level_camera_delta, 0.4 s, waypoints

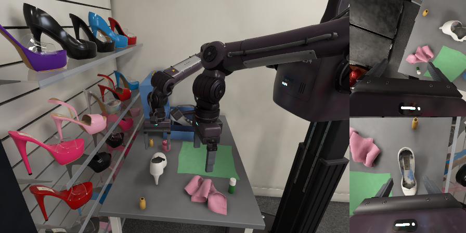R -65 482 734, 0 99 -17, -100 0 -1, 81. L 92 354 497, 0 100 0, -18 0 98, 110. Base. Camera 629, 1 42 91, 100 -2 0

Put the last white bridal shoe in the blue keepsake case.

R499611505500500500500 L500500500 B500500500
